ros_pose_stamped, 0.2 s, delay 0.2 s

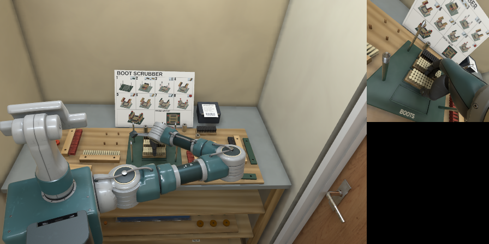R 428 -365 67, -1 2 -100, 95 -30 -1, 36, tips 15 20 125, 24 73 125, 6 69 124, -10 43 56, -22 42 51. Base. Camera -437 -106 996, 70 -32 -64, -36 -93 7
pose: {position: {x: 0.4275, y: -0.3652, z: 0.0669}, orientation: {x: -0.807, y: -0.590, z: -0.002, w: 0.009}}
gripper: {position: 0.0360}
thumb: {thumb_x: 0.0147, thumb_y: 0.0197, thumb_z: 0.1247}
index: {index_x: 0.0238, index_y: 0.0725, index_z: 0.1253}
middle: {middle_x: 0.0060, middle_y: 0.0689, middle_z: 0.1242}
ring: {ring_x: -0.0097, ring_y: 0.0431, ring_z: 0.0557}
little: {little_x: -0.0219, little_y: 0.0416, little_z: 0.0509}
base: {forward: 0.0000, left: 0.0000, turn_left: 0.000}

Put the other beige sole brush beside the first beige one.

pose: {position: {x: 0.4281, y: -0.3640, z: 0.0819}, orientation: {x: -0.805, y: -0.594, z: -0.001, w: 0.004}}
gripper: {position: 0.0253}
thumb: {thumb_x: 0.0162, thumb_y: 0.0338, thumb_z: 0.1217}
index: {index_x: 0.0233, index_y: 0.0666, index_z: 0.1243}
middle: {middle_x: 0.0060, middle_y: 0.0667, middle_z: 0.1235}
ring: {ring_x: -0.0096, ring_y: 0.0400, ring_z: 0.0646}
little: {little_x: -0.0208, little_y: 0.0391, little_z: 0.0586}
base: {forward: 0.0001, left: -0.0001, turn_left: 0.000}
